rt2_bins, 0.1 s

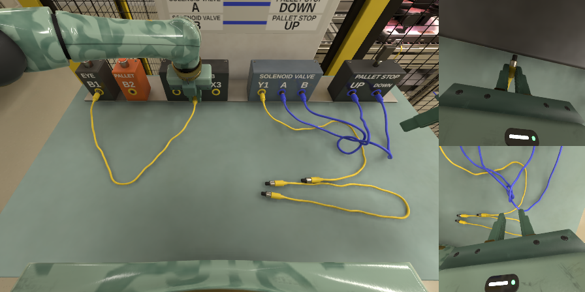R 386 -385 184, 26 8 -96, 26 -97 -1, 28. L 595 75 58, 25 -1 -97, -1 -100 0, 14. Base. Head 0 57. Camera 159 0 454, 54 0 -84, 0 -100 0

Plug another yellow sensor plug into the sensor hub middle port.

0 128 128 128 128 128 128 189 131 128 128 128 128 128 255 128 128 128 128 128
